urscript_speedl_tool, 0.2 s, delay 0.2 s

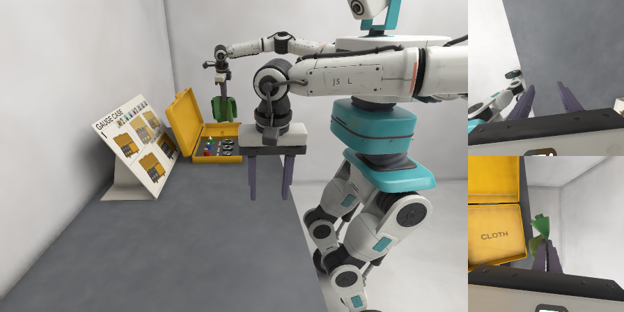R -64 335 1443, 2 94 35, 24 -34 91, 4. L 69 334 494, 0 99 14, -100 0 2, 60. Base. Camera 497, -1 43 90, 100 3 0

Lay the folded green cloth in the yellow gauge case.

speedl(in_tool([-0.011, -0.146, -0.009, -0.26, 0.06, -0.29]), a=5) # right
rq_move(255) # right
speedl(in_tool([0.000, 0.000, 0.000, 0.00, 0.00, 0.00]), a=5) # left
rq_move(136) # left
set_base([0.000, 0.000, 0.00])
